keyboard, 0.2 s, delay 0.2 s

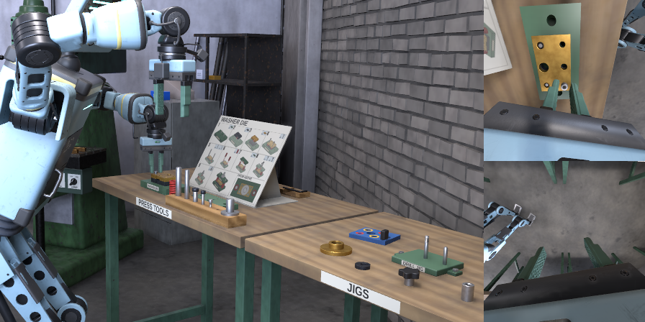R -164 145 1553, 0 100 -1, 78 -1 -63, 74. L -309 442 2382, 0 100 0, -93 0 -36, 21. Base. Camera 514, 0 17 99, 100 -2 0

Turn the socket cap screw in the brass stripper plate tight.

L> e25 x21
